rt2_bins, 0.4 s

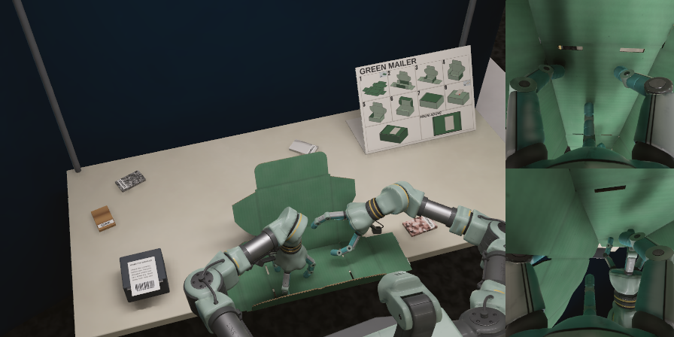R 571 -125 76, 27 74 -61, -75 56 35, 95, tips 0 -54 147, 48 28 146, -49 28 146. L 508 17 17, 1 0 -100, 90 43 1, 80, tips 0 48 146, 44 -24 146, -39 -24 146. Base. Camera -369 395 1409, 67 -22 -70, -35 -93 -4

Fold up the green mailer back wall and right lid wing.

0 121 130 114 115 68 129 89 128 127 128 128 128 128 128 128 128 128 128 128 128 128 128 106 128 128 128 127 128 128 127 128 128 128 128 128
